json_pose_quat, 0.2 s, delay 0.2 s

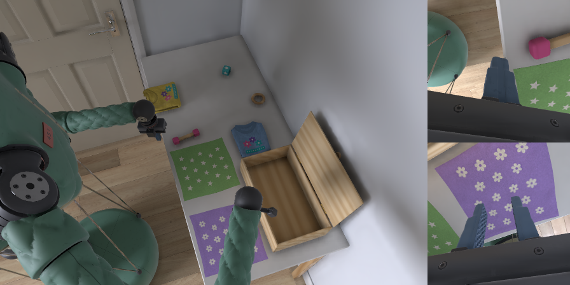R 602 -380 951, 0 0 -100, -35 -94 0, 33. L 471 150 846, 13 -5 -99, 86 -50 13, 0. Base. Camera 343 -680 2155, 22 46 -86, 90 -44 -1
{"right": {"position": [0.602, -0.380, 0.951], "rotation": [0.001, -0.984, 0.178, -0.001], "gripper": 0.033}, "left": {"position": [0.471, 0.150, 0.846], "rotation": [0.052, 0.865, 0.497, 0.044], "gripper": 0.000}, "base": [0.000, 0.000, 0.000]}

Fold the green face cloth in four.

{"right": {"position": [0.601, -0.378, 0.952]}, "left": {"position": [0.470, 0.151, 0.846]}, "base": [-0.012, -0.065, -0.135]}
